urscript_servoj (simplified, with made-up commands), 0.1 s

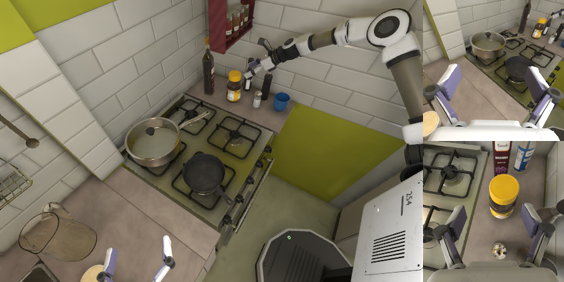R joints 135 37 76 39 -19 98, 744 -497 218, 76 17 -62, 21 -98 -1, 84. L joints 162 54 109 54 -31 56, 595 338 334, 67 -71 -21, -72 -69 2, 96. Torso joints 653. Camera 424 315 773, 34 -50 -80, -84 -54 -2
right: servoj([2.3533, 0.6385, 1.3275, 0.6799, -0.3310, 1.7152])
right: rq_move(32)
left: servoj([2.8318, 0.9361, 1.9058, 0.9479, -0.5461, 0.9764])
left: rq_move(0)
set_torso([0.653])

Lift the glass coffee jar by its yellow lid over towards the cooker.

right: servoj([2.3058, 0.6115, 1.2751, 0.6508, -0.2729, 1.8211])
left: servoj([2.8334, 0.9377, 1.9067, 0.9452, -0.5456, 0.9780])
